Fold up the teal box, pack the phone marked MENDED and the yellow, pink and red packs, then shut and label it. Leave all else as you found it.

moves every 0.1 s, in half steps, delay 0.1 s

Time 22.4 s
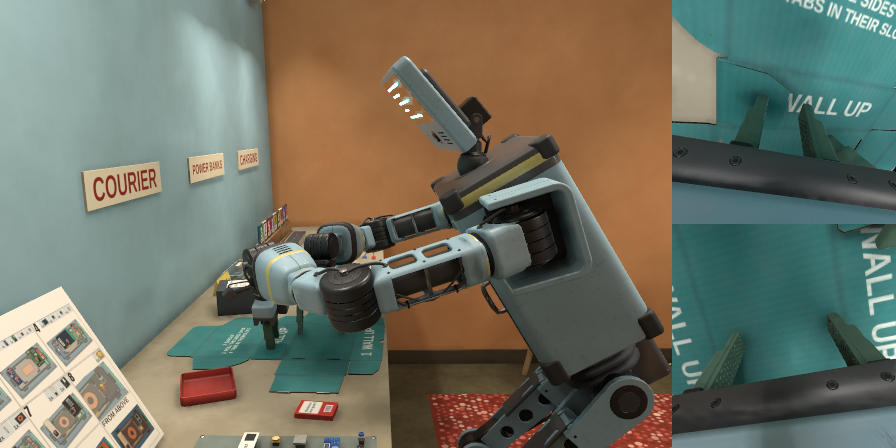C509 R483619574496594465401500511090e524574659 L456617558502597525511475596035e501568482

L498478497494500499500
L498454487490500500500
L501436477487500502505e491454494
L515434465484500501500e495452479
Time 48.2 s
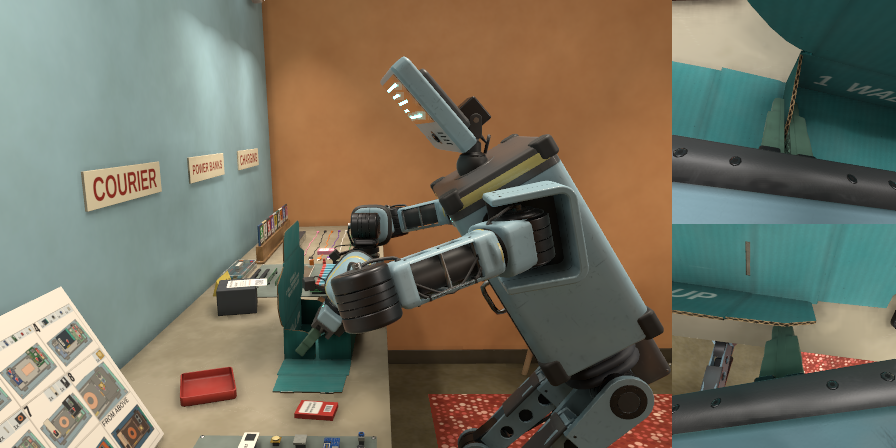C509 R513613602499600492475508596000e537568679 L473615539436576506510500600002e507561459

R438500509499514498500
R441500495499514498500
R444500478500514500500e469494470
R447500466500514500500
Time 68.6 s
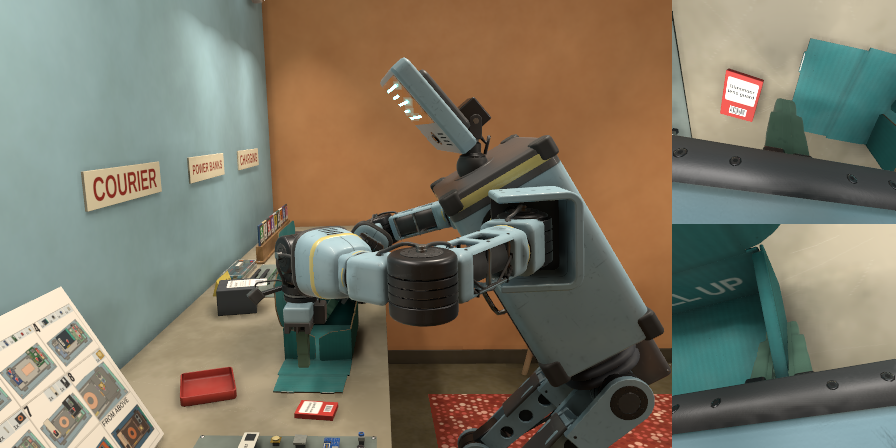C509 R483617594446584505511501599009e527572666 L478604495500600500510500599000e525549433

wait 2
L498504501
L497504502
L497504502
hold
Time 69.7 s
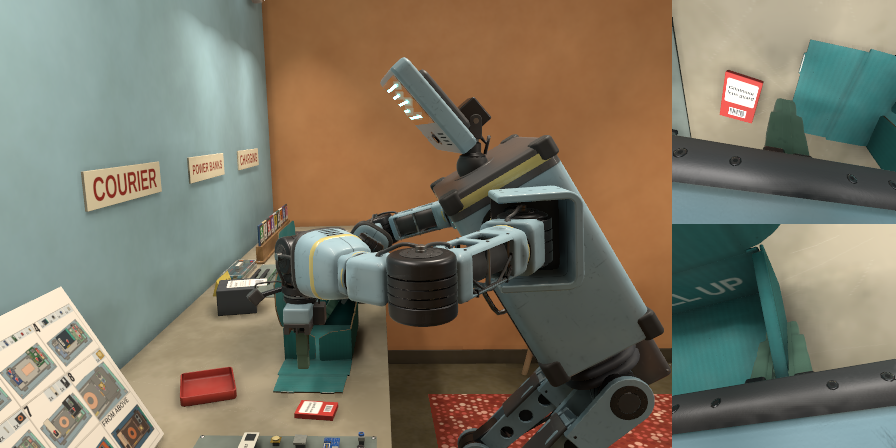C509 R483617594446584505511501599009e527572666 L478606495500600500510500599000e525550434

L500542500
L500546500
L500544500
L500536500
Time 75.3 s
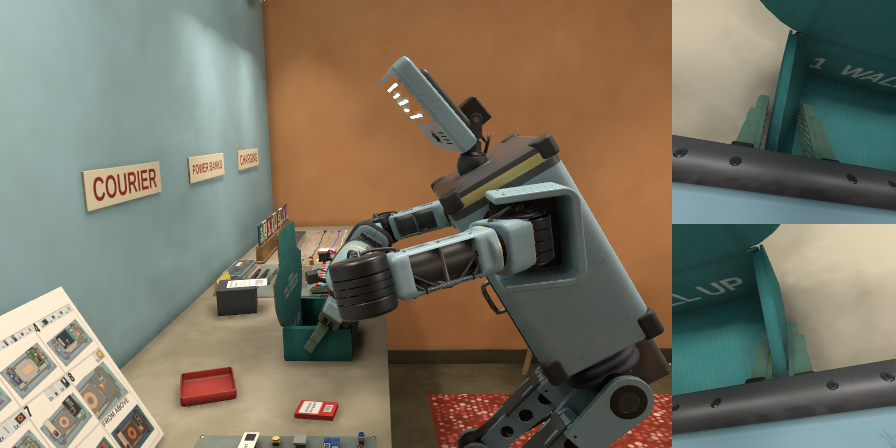C509 R483617594446584506511500599009e527572666 L478613539442582506510500599027e506557459

L497518499499500498495
L497520507e496504508
L498522508499500498504e495506511
L497524509500500500500e496512512
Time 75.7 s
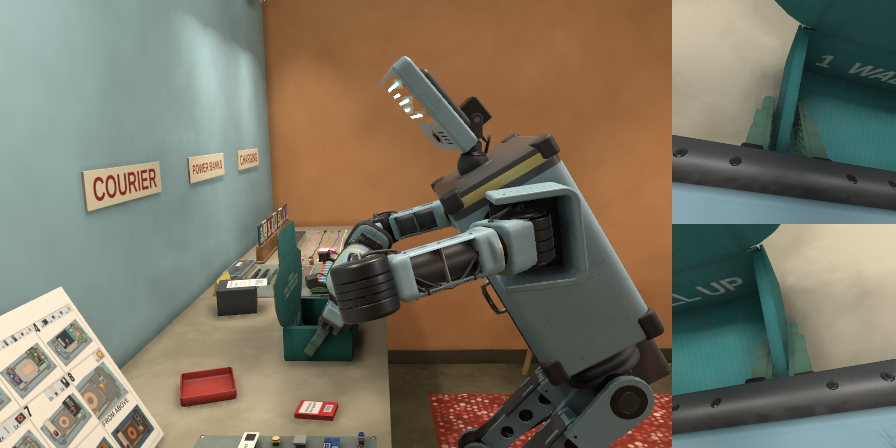C509 R483617594446584506511500599009e528572666 L478615539443582506511500599026e506557460

L497524509e496512512
L496524508
hold
hold
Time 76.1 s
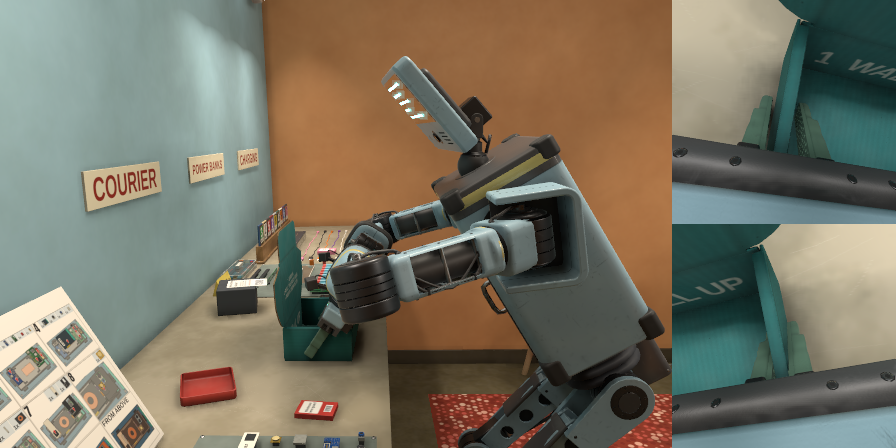C509 R483617594446584506511500599009e528572666 L478616540444583507511499599026e506557460

L496522501489496505500
L495520496480496506500
L494520495477498506500
L493522490476496507496
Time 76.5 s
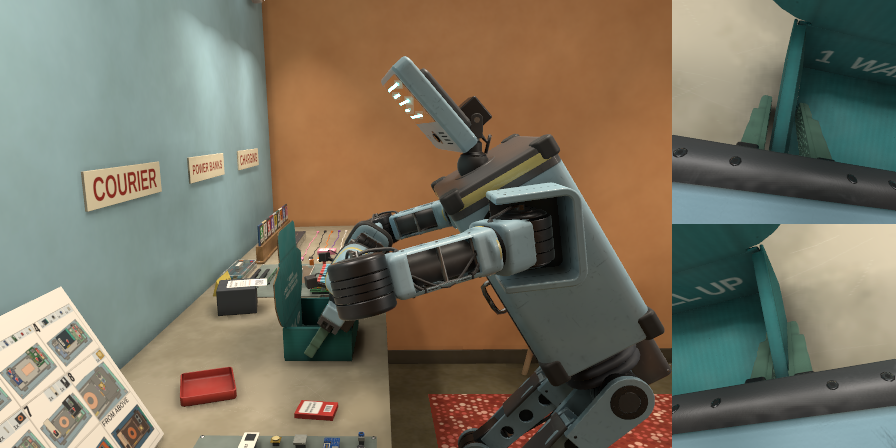C509 R483617594446584506511500599009e528572666 L478616539444583500513508599027e504556463

L493522486474494508500
L493524483473496507500
L493528483479496505504
L494534485
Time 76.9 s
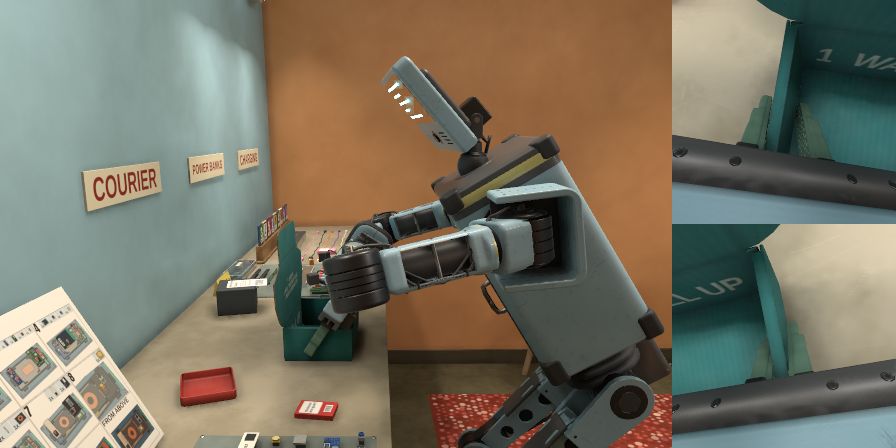C509 R483617594446584505511501599009e527572666 L478615538442581492512519597026e503556467

L494542487
L495548489
L495552489e496518519
L495556489
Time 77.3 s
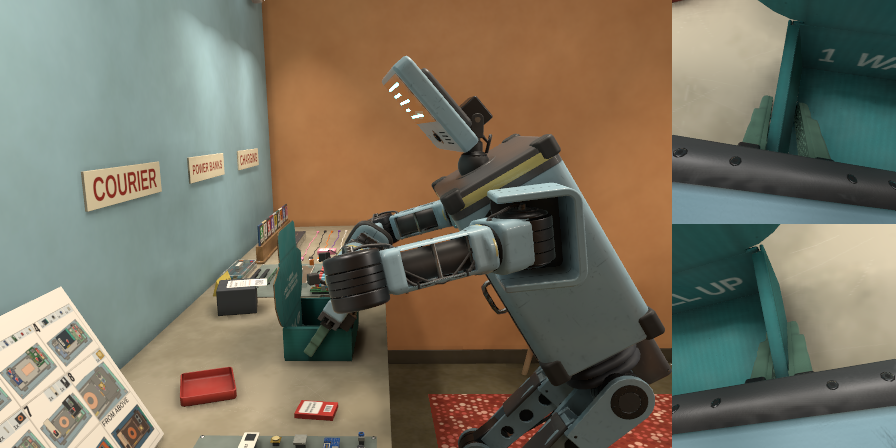C509 R483617594446584505511500599009e527572666 L478616538442581491512519597026e502556467

L495556489
R494504499500500500500 L493504500500500500500
hold
hold
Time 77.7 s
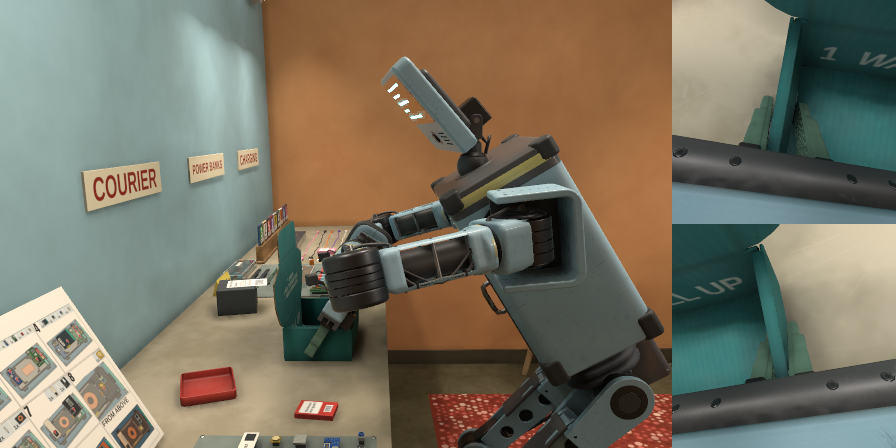C509 R483617594447584506511500599009e527572666 L477615538444582492512518598023e503555467

R499504498 L500506500497502502490
L501508502498500501490
R499506498 L501508502498500501504
R499514498 L502512503
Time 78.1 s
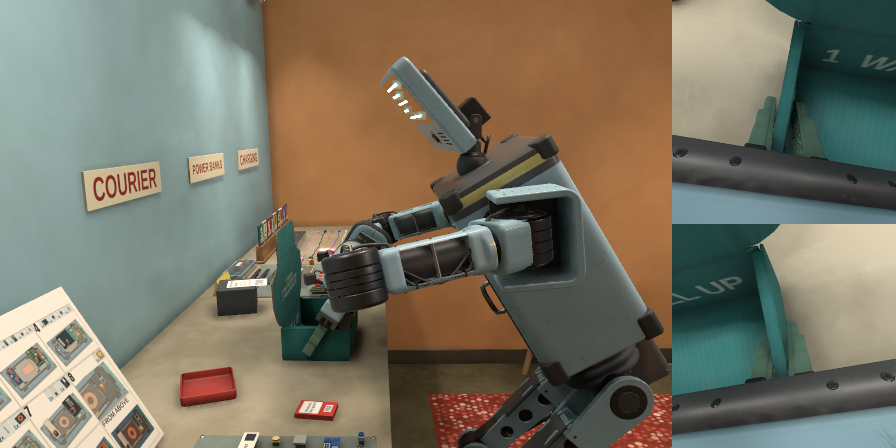C509 R483617594447584506511500599009e527572666 L477615538444582492512518598026e503555466

R499520498 L501514502495502503500
R499522498 L499512496488500504500
L500510493481500504500
L499510491479500505500
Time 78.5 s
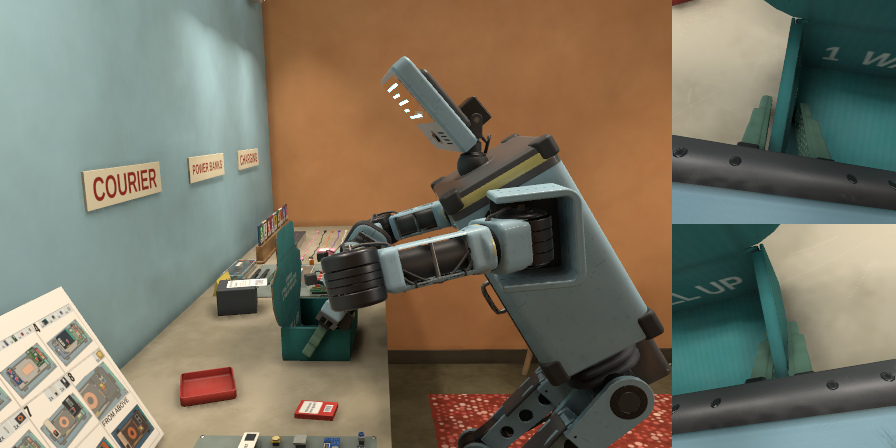C509 R483617594447584506511500599009e528572666 L477616537443581486512525596027e502555469

L499510491482500505500
hold
L498512494494498502500
hold
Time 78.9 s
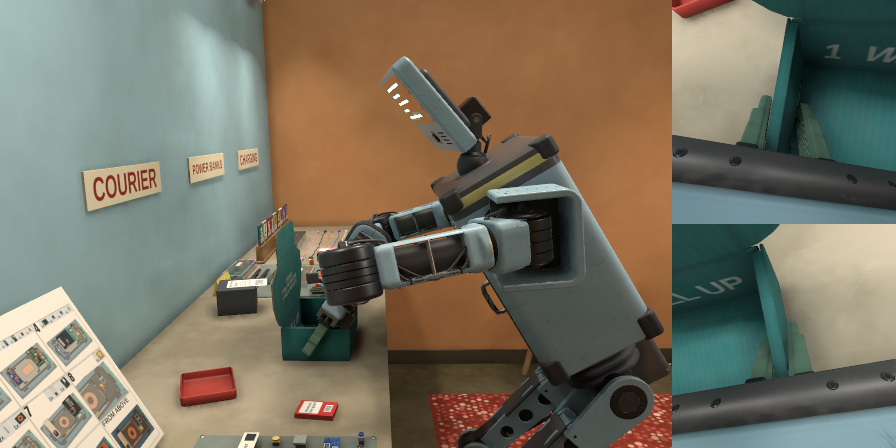C509 R483617594447584506511500599009e527572666 L477615537442579481513532594028e501555472

hold
L498520494
L498530494e498508508
L499536496
L499544496
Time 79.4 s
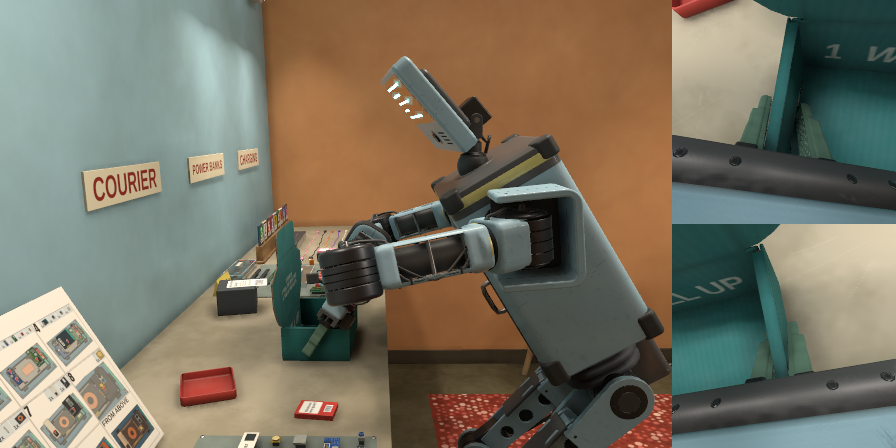C509 R483617594447584506511500599009e527572666 L477616537441579481512532594029e501554473

L499546496496500501497
L499550496
hold
hold
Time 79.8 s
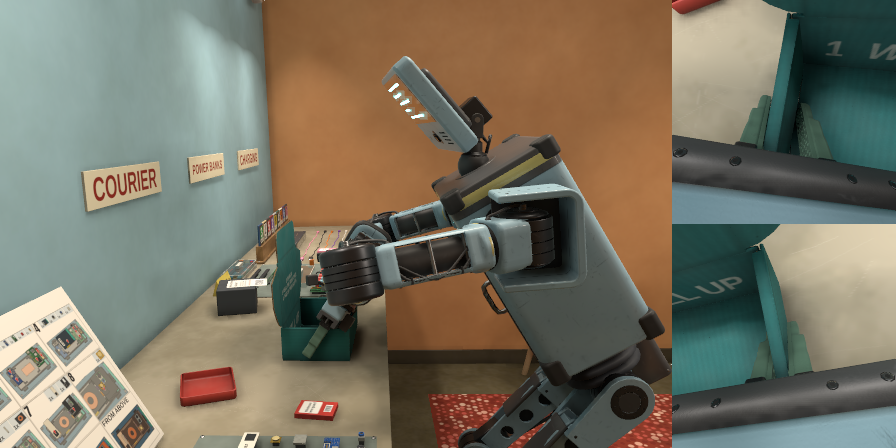C509 R483617594447584506511500599009e527572666 L477617537443580481513531594029e501555472

hold
R499510498499498503523 L498526497495500503511
R501498497 L501502497498500504500
R509480499 L511486502506500505500
R522460497 L527466503518500505500e508486473
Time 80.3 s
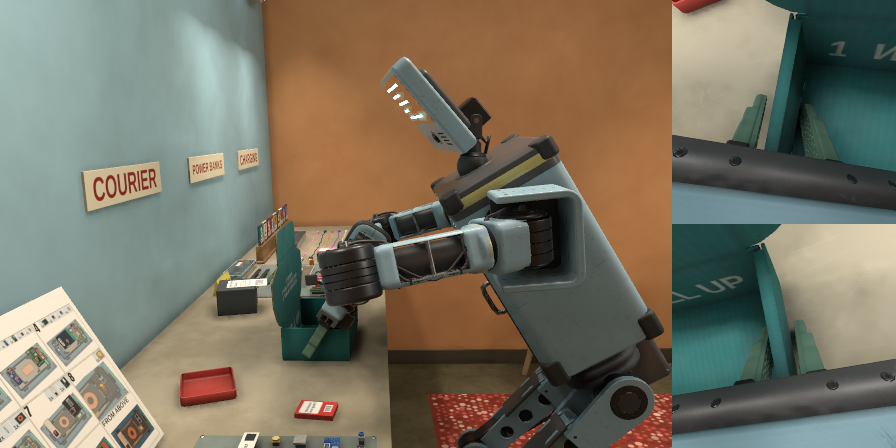C509 R483616594447585505510500599032e527572667 L478616536443580480512532594040e501555472

R540436494 L544438504531500503500e516476453
R551422493 L557422504540500501500e522474444
R546432492e485464493 L551434503534498496500e519478453
R534452496501500497500e485458493 L536452502520498491500
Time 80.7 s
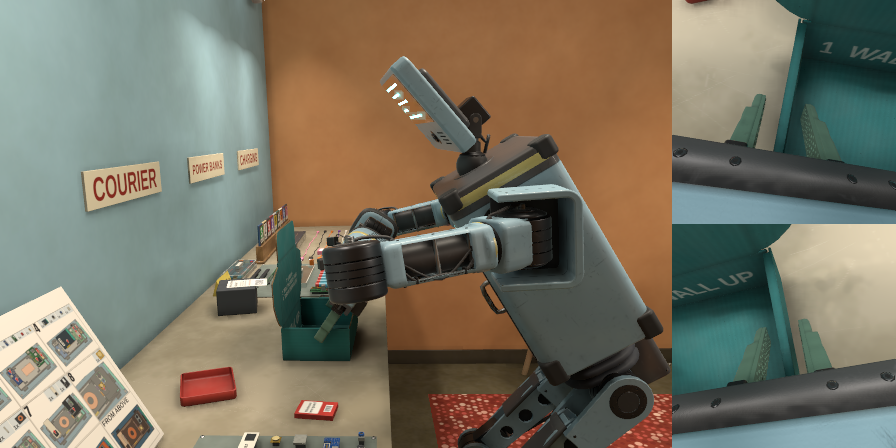C509 R492602593445584505510501599032e525565666 L488603537442582498511509599040e504550461

R517474503500502490500e491456501 L514474500510500490500
R504488509499500481500e500468510 L502490496506500488500
R497492517497500468500 L495494489501500477500
R497490524495500457503 L490490482498500465500
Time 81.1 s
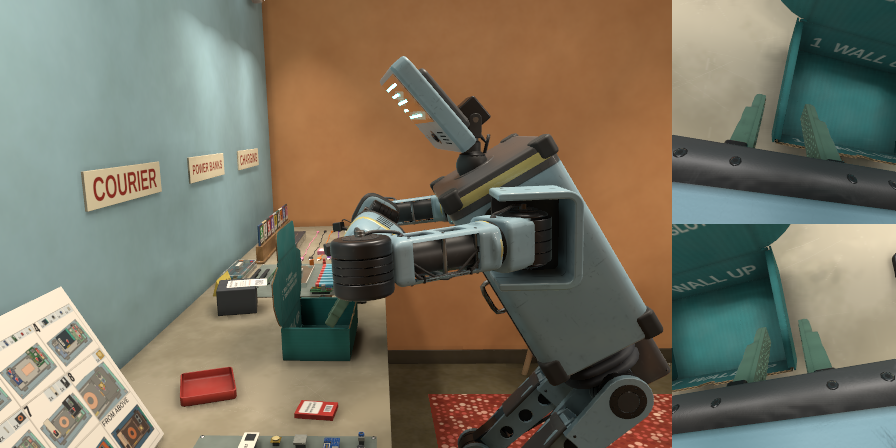C509 R495597594454589505510500599032e525558668 L490598536450586504510501599040e507547457

R497488531495500450500 L488486476495500455500
R497490541493500449510 L491486472495500447504
R498494557495500457500 L490490461496500452500
R502504574496500469517e536486548 L491498448497502461509
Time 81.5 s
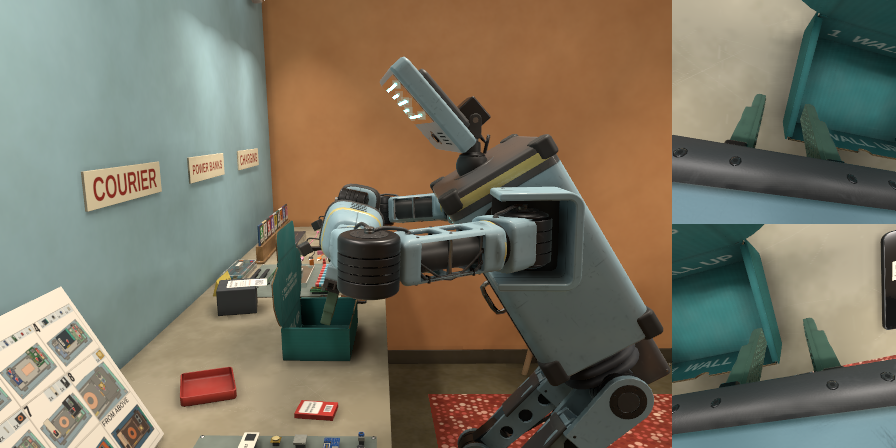C509 R494594602488599501510500599044e528557672 L488594531482598501511501599044e509545453

R505516591497500482500e552488561 L493506427496504473500
R507520605500500493521 L496514410497504485508
R510526612501500497500 L496520400498504494500
R508526614500500500518 L497522395499506498509
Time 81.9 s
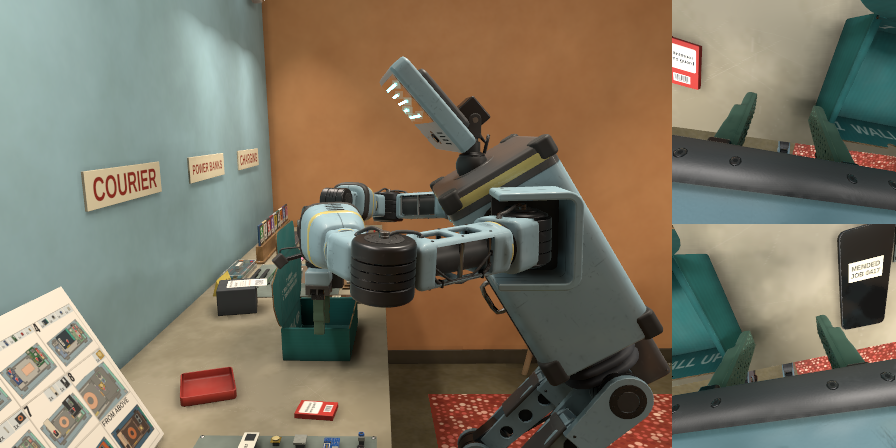C509 R495598622499600500510500599079e541556686 L487596515499600500514500599059e518547441

R507524605 L495522391500506500500e571502431
R506520589500500500506 L495520394500506500506
R504516565 L496520403498506501500
R502510542 L496518417497504499503
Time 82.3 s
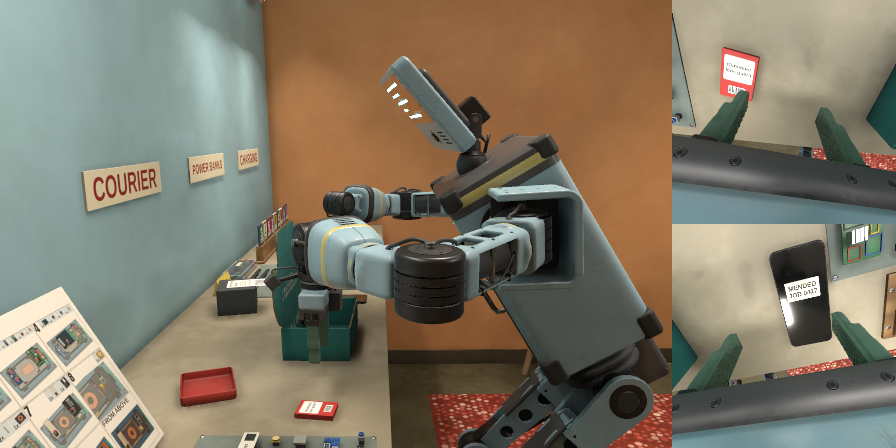C509 R497602643500600500510501599099e555556695 L486600492499600500518500598074e533548428

R500504522 L498512441499502498500
L498508462500502500500
L500504483
hold
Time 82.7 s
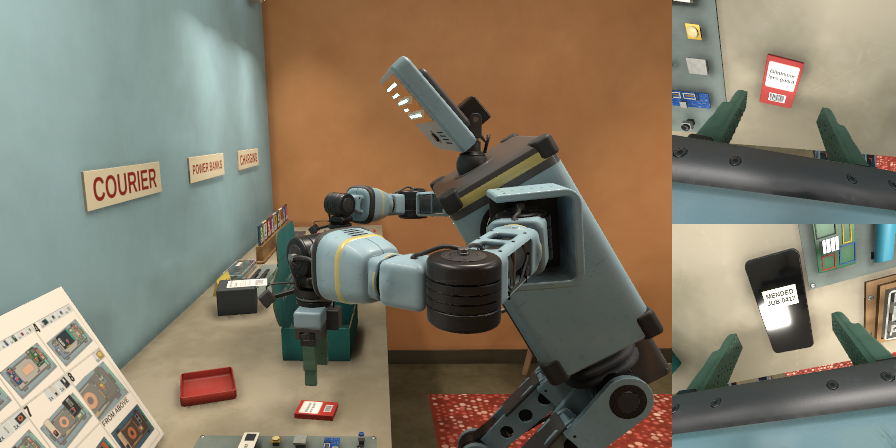C509 R497603647500600500510500599099e556556696 L485603480499600500520501598077e539549424

L500500500
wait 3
L500500500
L502498499
hold
R502500499
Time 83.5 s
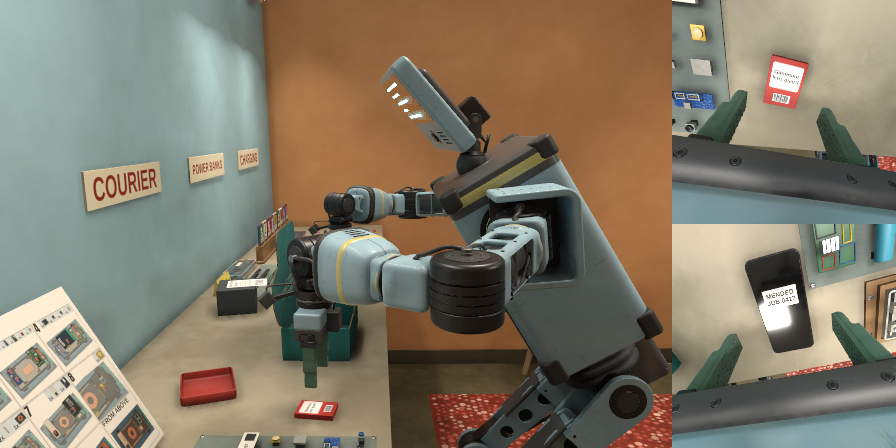C509 R497603647500600500510500599099e556556696 L485603480499600499520501598077e539548424

hold
hold
R500514500 L498516501
R500530500500500500497 L497532499500500500497
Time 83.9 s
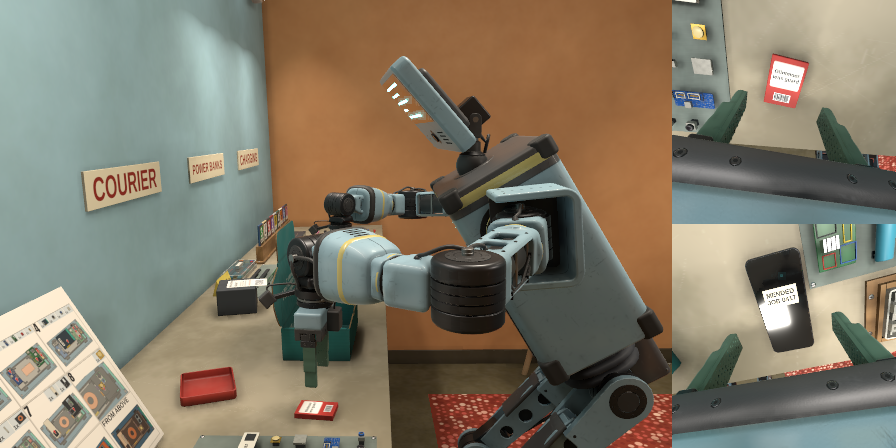C509 R497603647500600500510500599099e556556696 L485603480499600499520501598077e539549424

R498550501 L496548501500502500500
R498560501 L496558501
R499560498500498500497e502514499 L497558499500500500497
R499548498 L499550498500500500500
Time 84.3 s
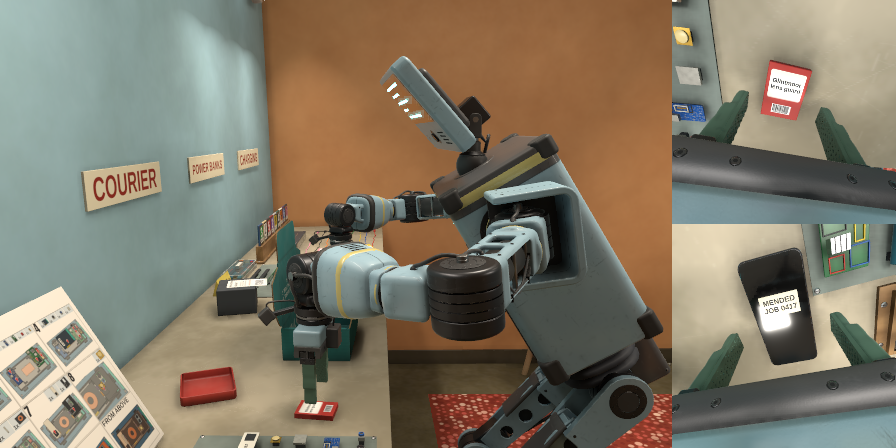C509 R497614647500600500510500600093e557560695 L485614480500600499521501598071e538552424

R500532500501500502497 L499534498500500500497
R500520500 L498520501e495500503
R500510500500500500497 L500510500500500500497
L500502500
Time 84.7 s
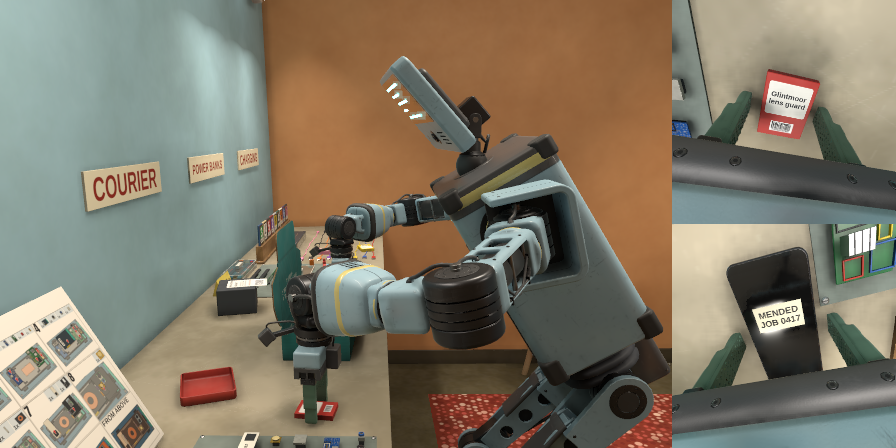C509 R497621647499600500509500600087e557561695 L484620480500600499521501598065e537553425

R500500500500500500497
R500500500 L500500500500500500497
R500500500500500500497
L500500500500500500497
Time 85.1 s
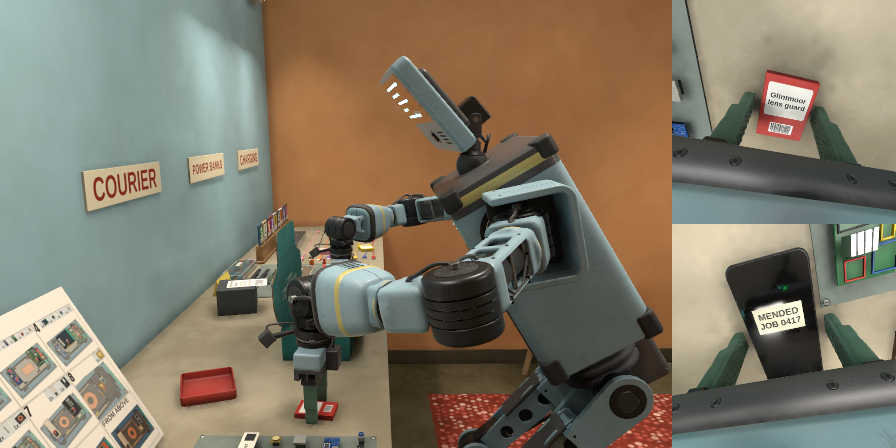C509 R497621647499600500509500600081e557561695 L484620480500600499521501598062e537553425

R500500500500500500497
L500500500500500500497
R500500500500500500497
L500500500500500500497
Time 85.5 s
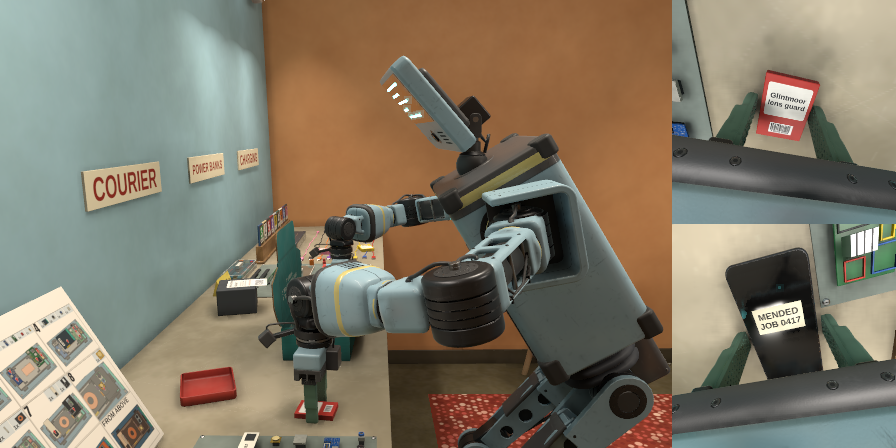C509 R497621647499600500509500600075e557561695 L484620480500600499521501598056e537553425

R500500500500500500497
L500500500500500500497
R500500500500500500497
L500500500500500500497
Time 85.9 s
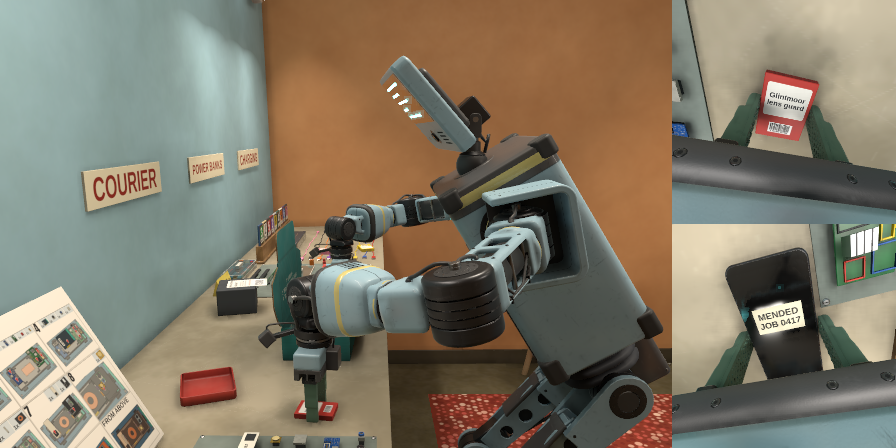C509 R497621647500600500509500600070e557561695 L484620480500600499521501598050e537553425

hold
L500498500
R500494500 L500494500
R500486500 L500486500
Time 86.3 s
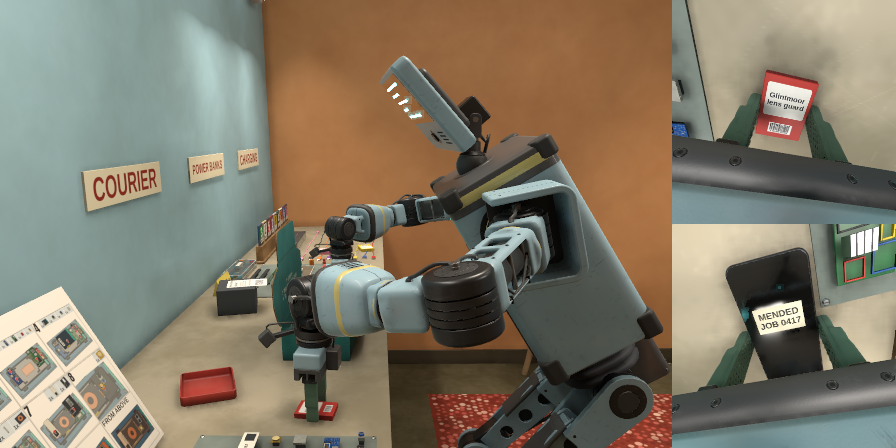C509 R497621647500600500509500600070e557561695 L484620480500600499521501598049e537553425

R500470500 L500472500
R502456499 L500458500
R502448499 L501450502
R500448500 L501450502
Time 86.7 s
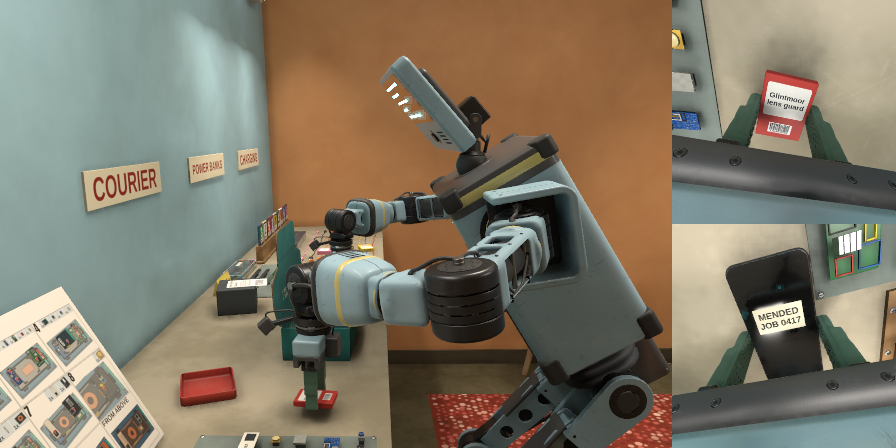C509 R497612647499600500509500600070e557559696 L484612480499600499521501598049e538551424

R500458500 L500460500
R500470500 L500472500
R500484500 L500486500
hold
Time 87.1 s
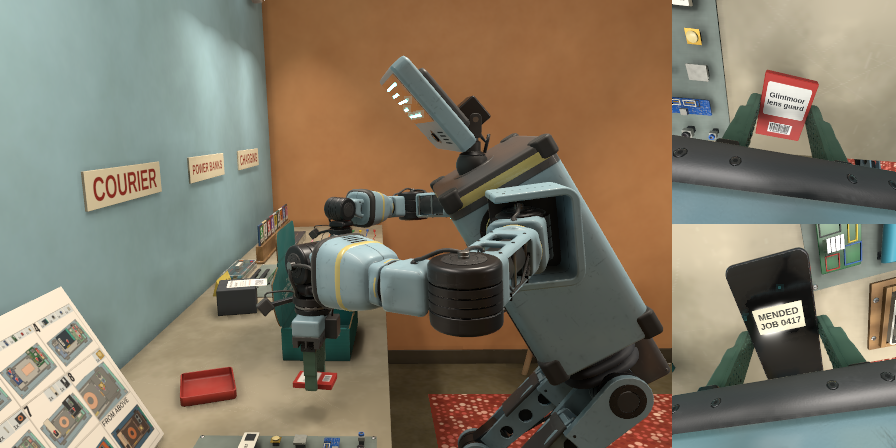C509 R497606647499600501509500600070e556557696 L484605480499600499521501598049e538549424

L500500500
hold
R501500497498498501500
R500498493500492500500
R499494484500484500500
R498490470500470500500
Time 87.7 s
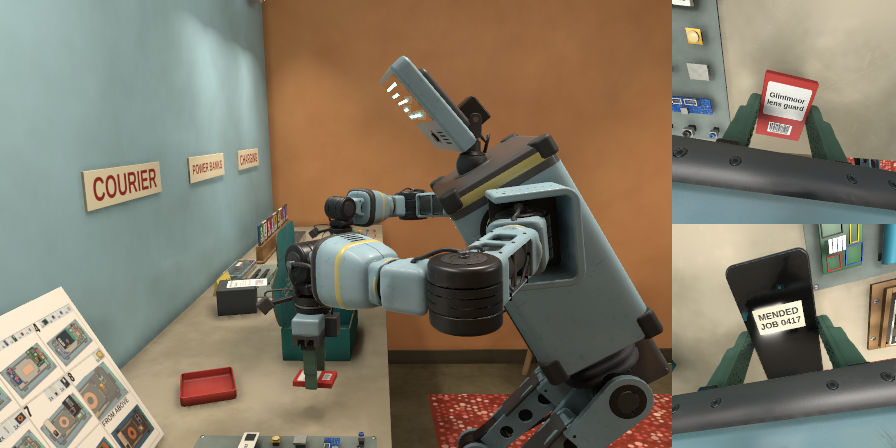C509 R497606646499600500505500600070e555557695 L484605480500600499521501598049e538549424

R496488456500458500500
R497486446500448500500e461492479
R497484439500442500500
R496482437500440500500
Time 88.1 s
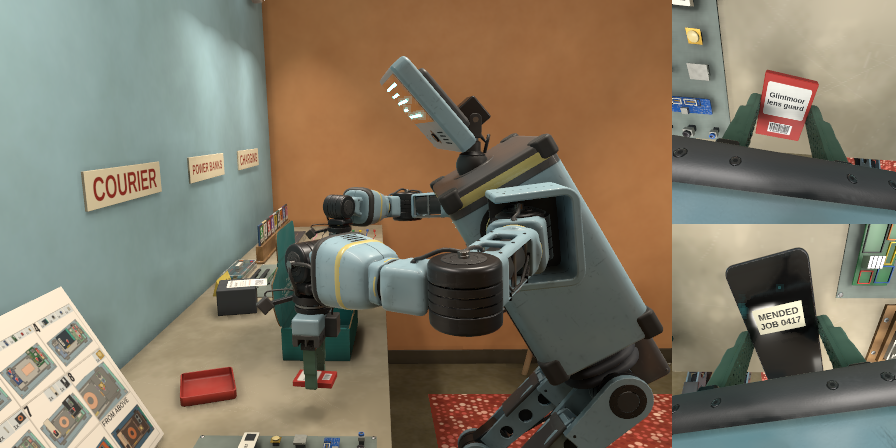C509 R496603636500600500473500596070e548556691 L484605480500600499521501598049e538550424

R496480437500438500500
R496482437500438500500
R497482436501438502500
R496484437501440502500
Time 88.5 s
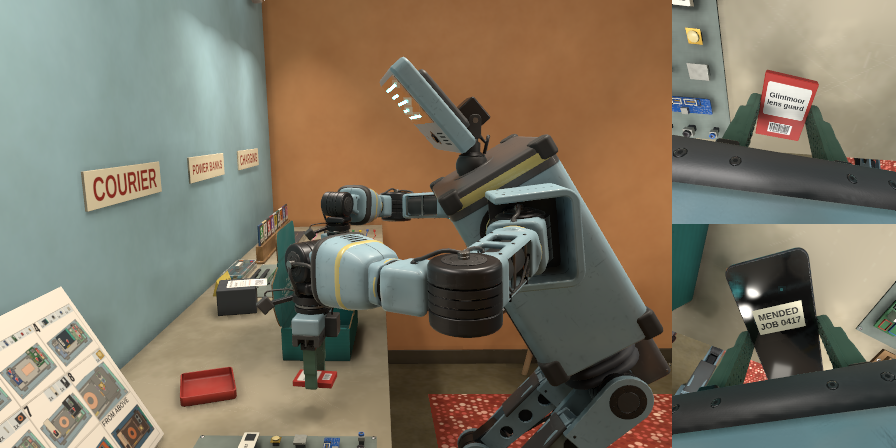C509 R495599623500600500432500574070e538556684 L484605480500600499521501598049e538550424

R496484437500440500500
R496484437500440500500e458488456
R493482434500442500500e457486452
R493486427500450500500e455490446
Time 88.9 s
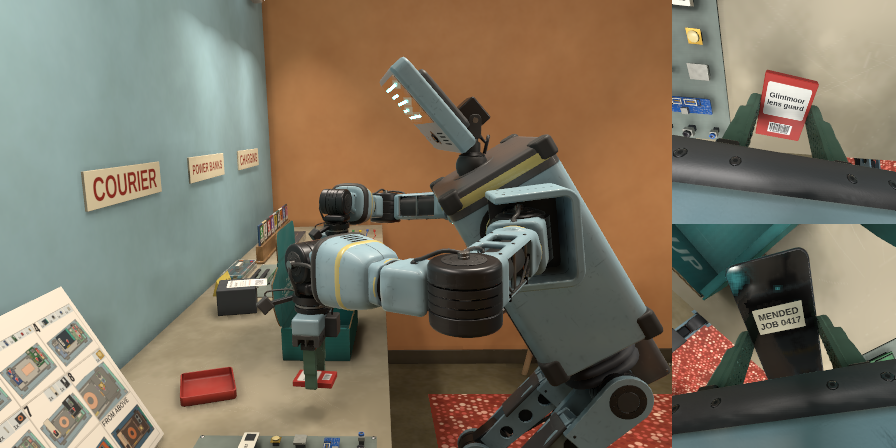C509 R494596609499600500407499537070e529554674 L484605480500600499521501598049e538550424

R490490419500462500500e453496435
R486496410500474500500e451492427
R482498400501486502500e452492417
R482502393501494502500
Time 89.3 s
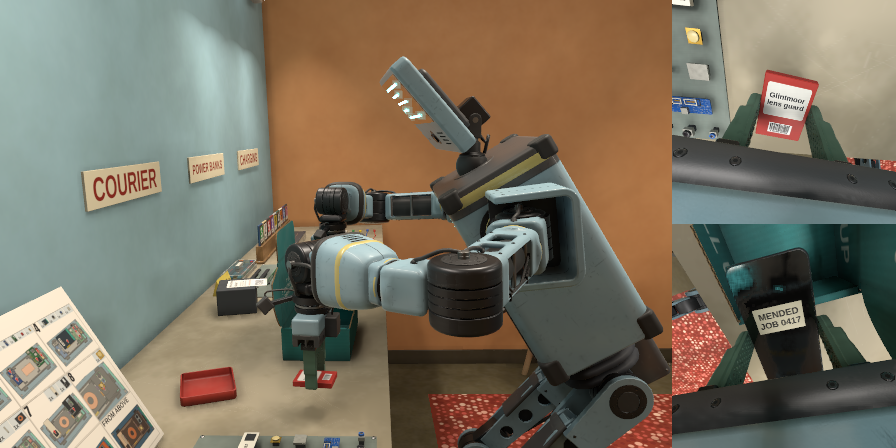C509 R492594591500600500401500512070e519553659 L484605480500600499521501598049e538550424

R480506394
R482518408
R487534429
R491554455
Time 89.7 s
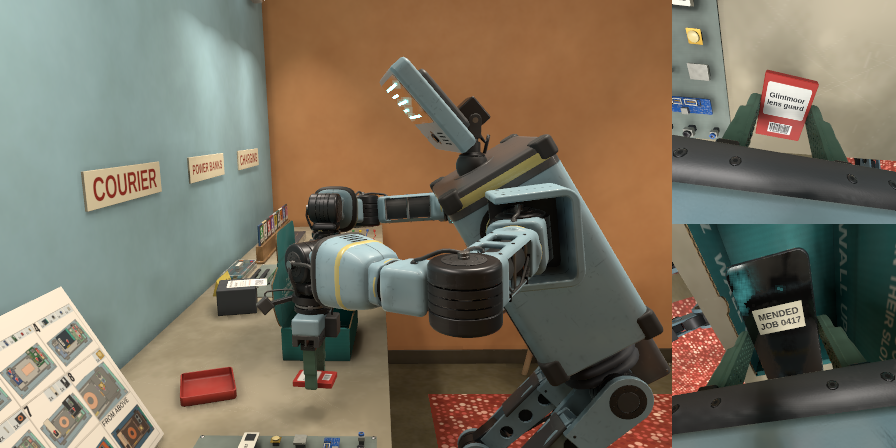C509 R488597570499600500401499510070e512554640 L484605480500600499521501598049e538550424

R494568477
R495572493
R498568501e506530501
R499556503e505522504
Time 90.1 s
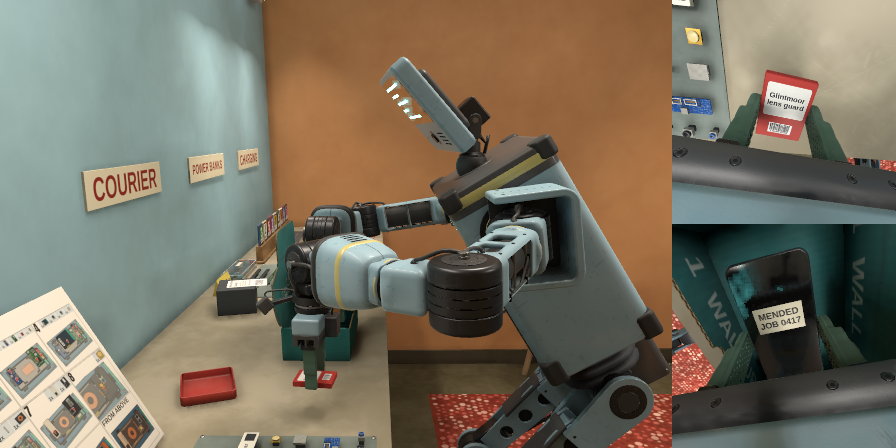C509 R487612565499600500401499510070e513562638 L484605480500600499521501598049e538550424

R498540501
R500526500
R500514500500500500514
R500506500
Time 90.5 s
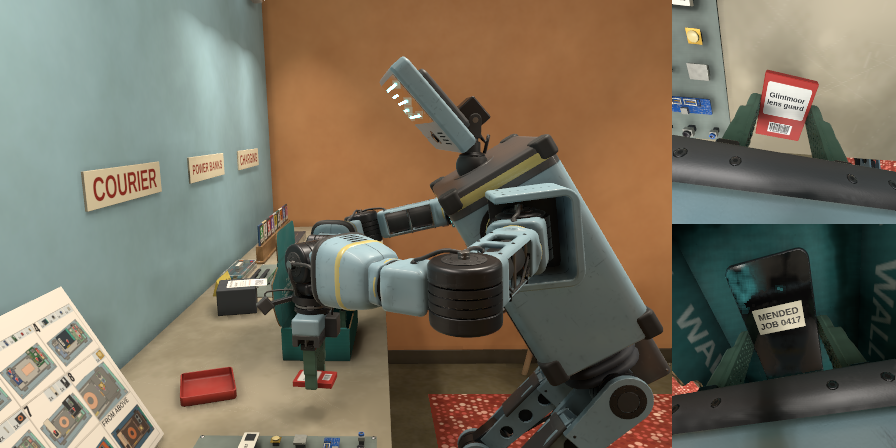C509 R487620565499600500401499510070e514565638 L484605480500600499521501598049e538550424

hold
hold
hold
hold
R502486499 L502496513
